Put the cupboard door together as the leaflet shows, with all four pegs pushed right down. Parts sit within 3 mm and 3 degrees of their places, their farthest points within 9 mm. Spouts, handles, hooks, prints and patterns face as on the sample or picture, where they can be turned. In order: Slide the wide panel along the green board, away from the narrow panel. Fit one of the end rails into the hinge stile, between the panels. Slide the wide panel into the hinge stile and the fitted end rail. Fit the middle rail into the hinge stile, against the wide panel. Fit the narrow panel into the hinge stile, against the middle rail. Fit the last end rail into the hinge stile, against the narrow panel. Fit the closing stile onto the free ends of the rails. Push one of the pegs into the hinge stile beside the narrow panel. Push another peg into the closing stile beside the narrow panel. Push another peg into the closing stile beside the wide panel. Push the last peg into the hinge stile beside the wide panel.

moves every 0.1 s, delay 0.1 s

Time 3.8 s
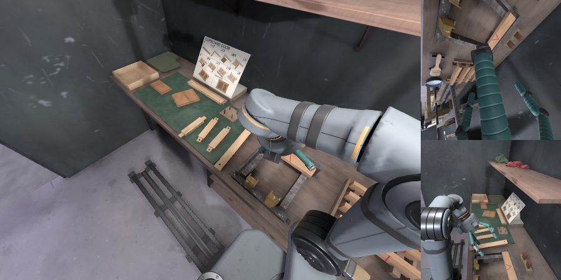C553 R572614319560577519459509591128e565544261

hold
B500501500
B500505500
B500511500
B500517500
B500522500
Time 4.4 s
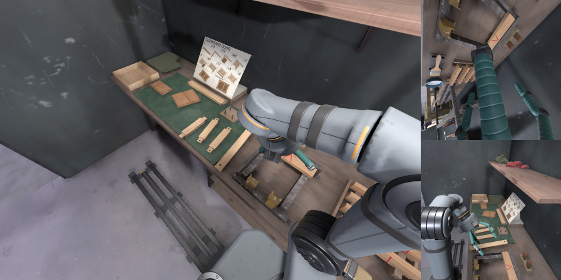C553 R572614319560578520459509591128e564544262

B500527500
B500532500
B500537500
B500542500
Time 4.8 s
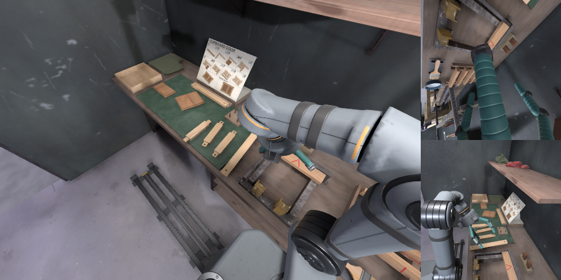C553 R572614319560578520459509591128e563544263

B500546500
B500550500
B500554500
B500557500
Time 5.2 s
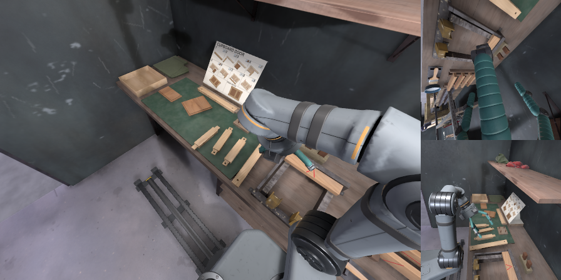C553 R572614319560578520459509591128e565544261

B500560500
B500564500
B500567499
B500568499
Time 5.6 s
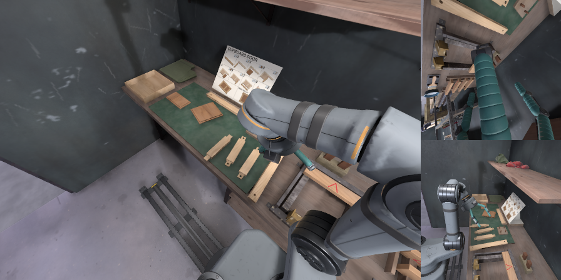C553 R572614319560578520459509591128e562544264

B500570500
B500572500
B500573500
B500573500
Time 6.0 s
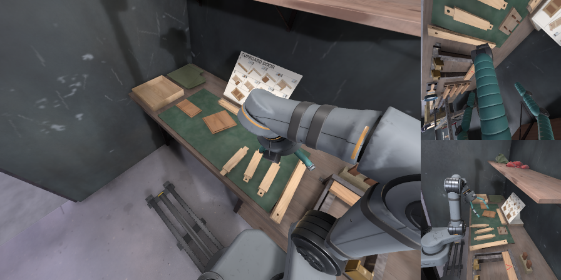C553 R572614319560578519459509591128e562544264

B500573500
B500573500
B500572500
B500571500
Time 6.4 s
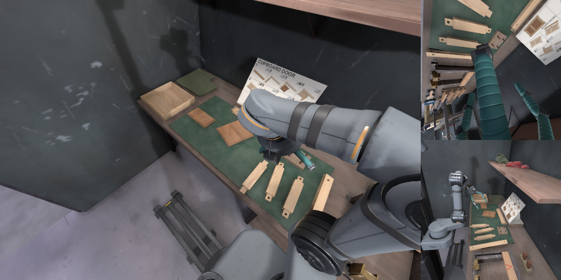C553 R572614319560578519459509591128e565544261

B500570500
B500568500
B500566500
B500563500
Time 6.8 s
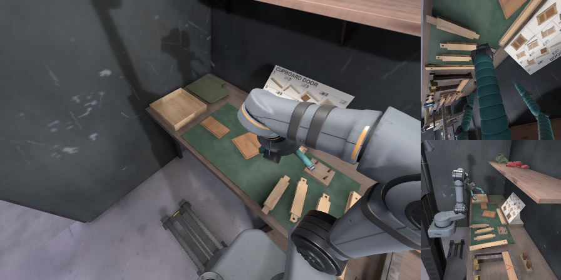C553 R572614319560577519459509591128e565544261

B500560500
B500557499
B500553499
B500549500
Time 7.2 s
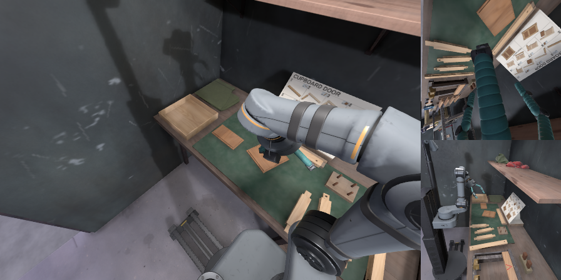C553 R572614319560577519459510591128e563544263

B500545500
B500541500
B500537500
B500532500
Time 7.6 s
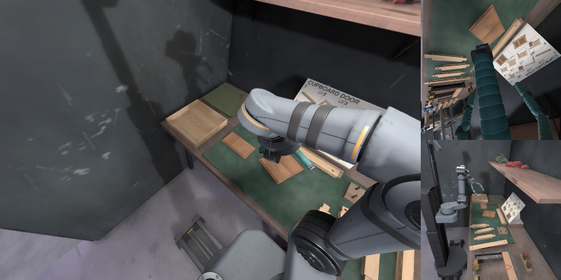C553 R572614319560577519459510591128e564544262

B500526500
B500520500
B500516500
B500511500
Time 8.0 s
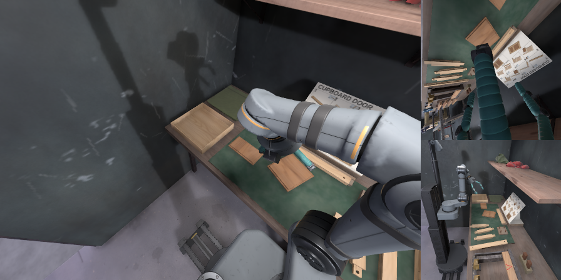C553 R572614319560577519459510591128e565544261

hold
hold
hold
hold
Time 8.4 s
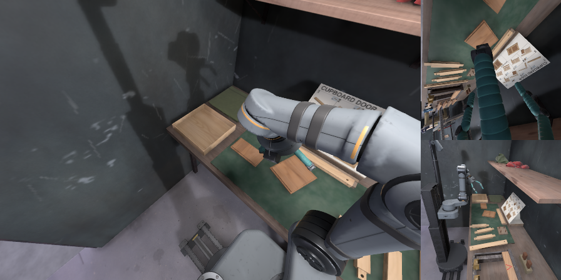C553 R572614319560577519459510591128e565544261

hold
hold
hold
R503506503499500502500
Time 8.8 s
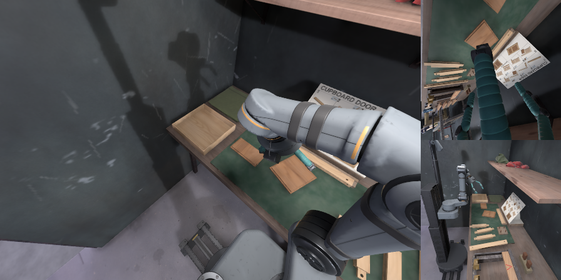C553 R572614319560577519459509591128e565544261

R507513507497501503500
R513523512494502506500
R517532516492501508500
R520537518491501509500
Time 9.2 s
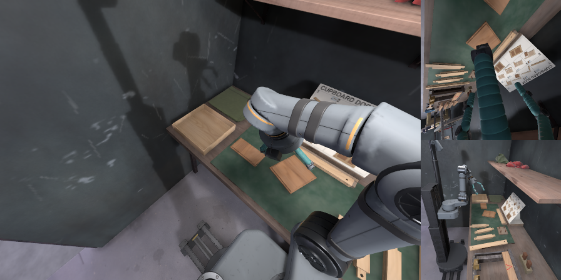C553 R576621323555582513460513591128e566545266

R520540520491502510500
R520542520491502511500
R520542519491502511500
R520542518492501510500
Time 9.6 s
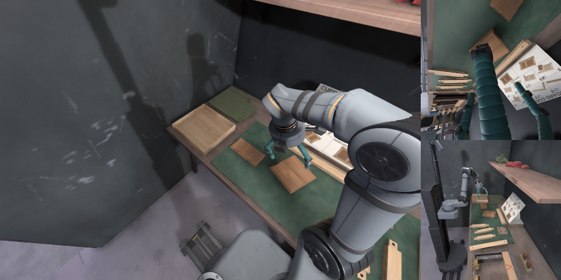C553 R585639331543590498460521589128e569551282

R520543518492501509500
R519543519492501509500
R518543519492502509500
R517542517493502508500
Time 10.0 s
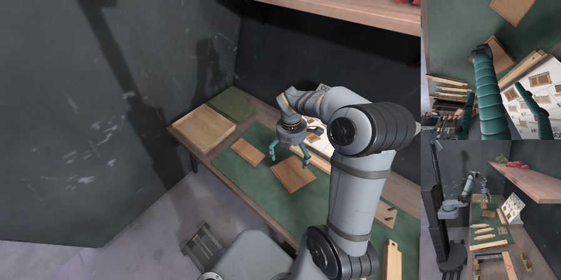C553 R594658339530594484460528587128e575563301

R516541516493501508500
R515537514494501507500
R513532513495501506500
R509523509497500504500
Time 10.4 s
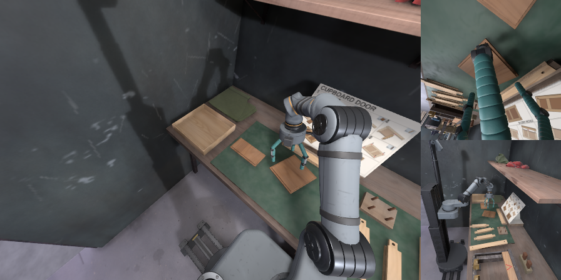C553 R601675345519594472459533585128e582580315

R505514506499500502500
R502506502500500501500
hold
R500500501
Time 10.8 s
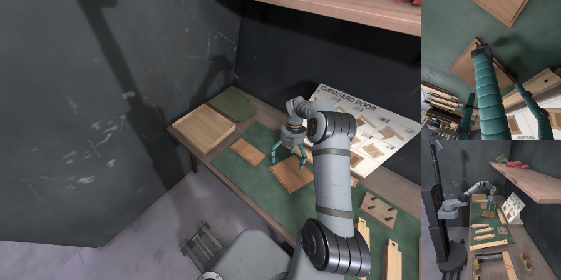C553 R603681347515594469458534584128e584584318

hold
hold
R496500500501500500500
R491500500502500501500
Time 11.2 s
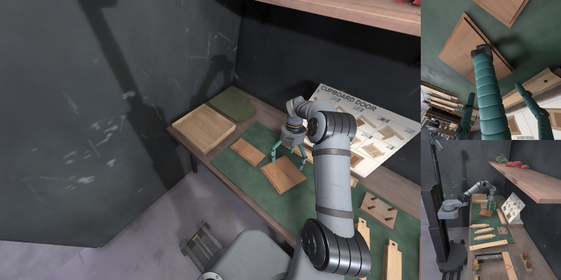C553 R603680347516594470458534584128e583584317

R487500500503500502500
R486500500504500502500
R487500501504500501500
R490501500503500501500
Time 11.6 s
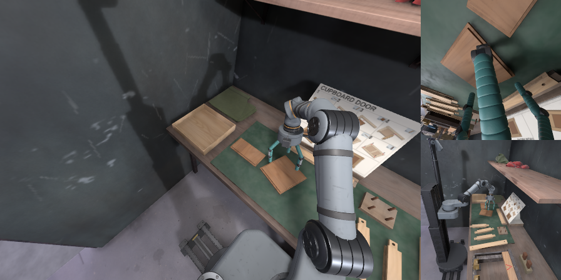C553 R598681347514596474457529585128e582581316

hold
R499500500
hold
hold
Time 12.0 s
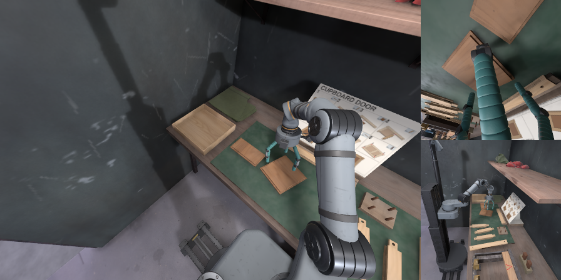C553 R595681348513596477457527586128e581579314

R495501500
R490501499
R488500499
R489500499499500500500
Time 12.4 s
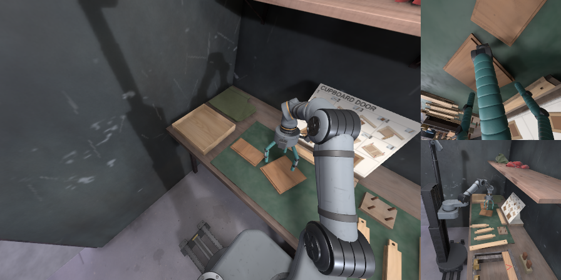C553 R592681347513596477457527586128e579579314

hold
R498501500
hold
hold
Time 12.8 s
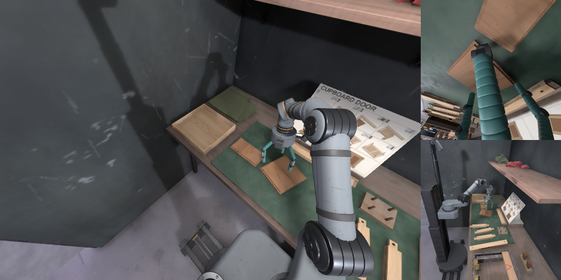C553 R590681347513596476457527586128e578579315

R500503500
R500507500500499501500
R501512499
R501515499
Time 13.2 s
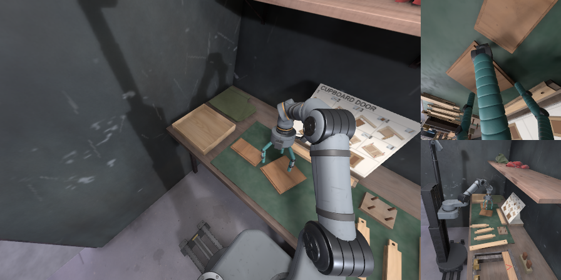C553 R590683347512596476456527585128e579581316

R500514500
R500512499
R501507497
R502504494501499500500
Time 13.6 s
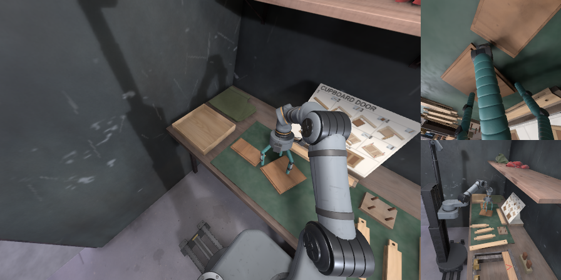C553 R590689346512596476456527585128e579583317

R504501491501497500500
R505500486500495500500
R506500484500493500500
R507500482500492500500
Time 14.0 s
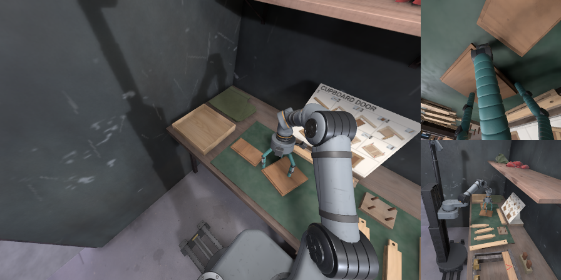C553 R592690342514596477451526583128e580580313

R507499482499492500500
R507499482499492500500
R508500483500492500500
R509500483500492500500
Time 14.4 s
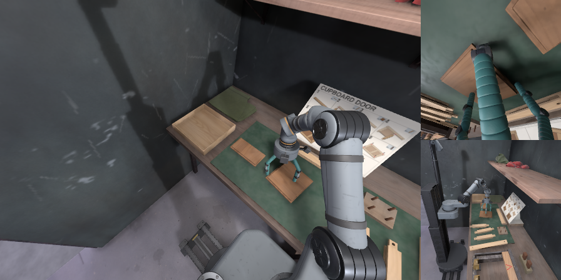C553 R595690334516596479441527576128e582575308

R509500483499493500500
R508500485499493500500
R506500489500495500500
R504499493500497500500
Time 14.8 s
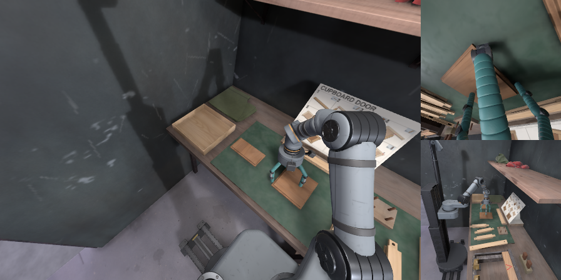C553 R598690327519596481433527569128e584572304

hold
hold
hold
R500498501
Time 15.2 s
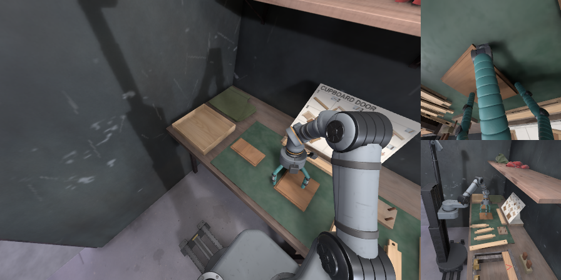C553 R599689326519596481432527568128e584572304

R499495501
R499488501
R500481499500501500497
R507478490501503500500
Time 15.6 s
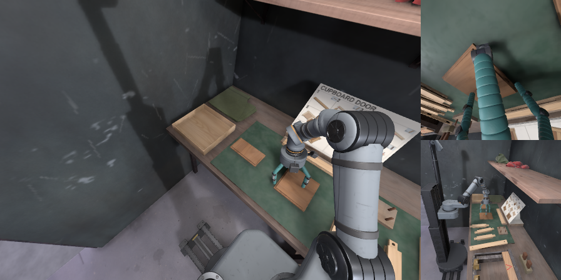C553 R599687327519596481432527568128e584570303

R514479480502505500492
R522484470503508500500
R528489463504510500494
R530493460504511501500
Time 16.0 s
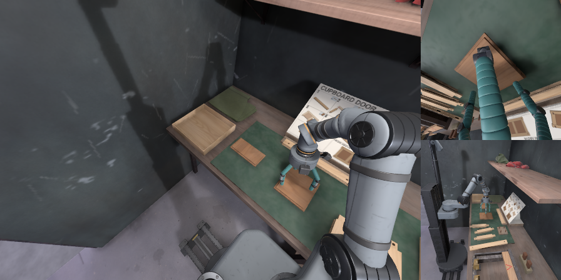C553 R606678317517597484439524575119e591560289

R530494459503511501494
R530495459503511501500
R530496459504511501494
R530497459503511501500e522493461
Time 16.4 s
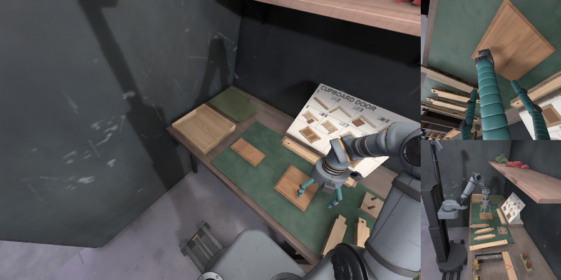C553 R620675299514598488452518586110e601554272

R530498459503511501494e522495463
R530499459503511501500
R530500460503511501493
R529501459503511502500
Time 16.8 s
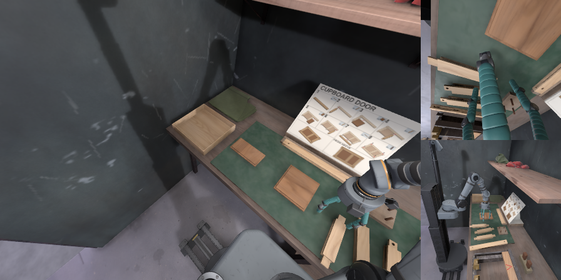C553 R633675280510599491467512594101e610552257

R530502459503511502493
R530503459503511501500
R530504460502511501494
R530505460502511501500
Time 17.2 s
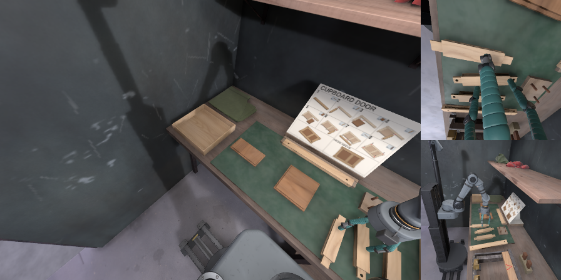C553 R646676262506600495483506598090e619553243

R530506460503511501494
R529507460503511501500
R528507462502511502495
R525507467501509502500
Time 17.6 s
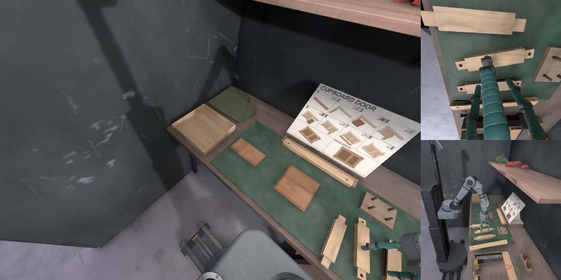C553 R659679244503600498499502600081e629556230

R522506471501508501500
R516505478501506500500
R509503486501504500500
R504501494
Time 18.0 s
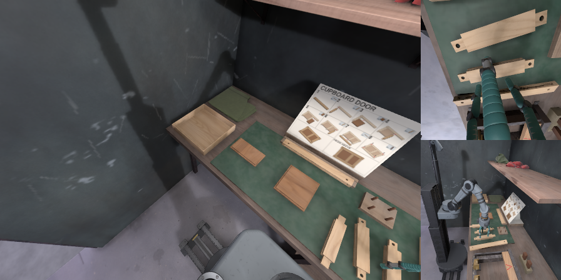C553 R667681233500600500510500599078e634559223

hold
hold
hold
R502502503
